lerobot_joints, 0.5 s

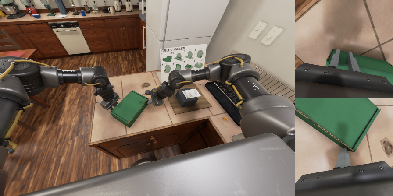R joints 83 34 -110 107 -38 -18 58, 529 -115 53, 27 42 -87, 95 3 31, 0. L joints 92 14 -116 91 -66 -1 33, 531 139 54, 3 3 -100, 73 -69 0, 25. Torso joints 869. Head -12 52. Camera 124 -15 644, 60 -13 -79, -21 -98 0
{"right_j1.pos": 83.0, "right_j2.pos": 33.6, "right_j3.pos": -110.2, "right_j4.pos": 107.1, "right_j5.pos": -38.3, "right_j6.pos": -18.3, "right_j7.pos": 58.1, "right_grip.pos": 0, "left_j1.pos": 91.8, "left_j2.pos": 14.4, "left_j3.pos": -115.7, "left_j4.pos": 91.3, "left_j5.pos": -65.9, "left_j6.pos": -0.6, "left_j7.pos": 33.4, "left_grip.pos": 23, "t1.pos": 869.2, "pan.pos": -11.9, "tilt.pos": 52.1}

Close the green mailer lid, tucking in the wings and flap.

{"right_j1.pos": 84.7, "right_j2.pos": 35.1, "right_j3.pos": -109.4, "right_j4.pos": 108.8, "right_j5.pos": -40.0, "right_j6.pos": -17.3, "right_j7.pos": 59.0, "right_grip.pos": 0, "left_j1.pos": 93.8, "left_j2.pos": 16.0, "left_j3.pos": -113.9, "left_j4.pos": 94.0, "left_j5.pos": -68.2, "left_j6.pos": 0.5, "left_j7.pos": 37.7, "left_grip.pos": 23, "t1.pos": 869.0, "pan.pos": -11.9, "tilt.pos": 52.1}
